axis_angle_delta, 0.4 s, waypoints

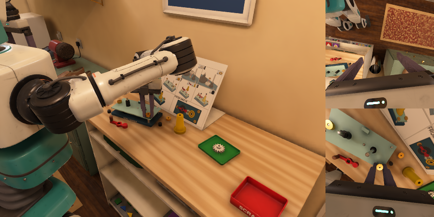R 486 -182 904, 0 0 -100, 35 -94 0, 24. L 363 369 1133, 0 0 -100, 0 100 0, 128. Base. Camera -193 -625 1454, 74 40 -54, 46 -89 -3

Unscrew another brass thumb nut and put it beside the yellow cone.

right rotation: 0.00 0.00 1.00 53.9; gripper: 0.0
left position: 0.0 0.0 0.0
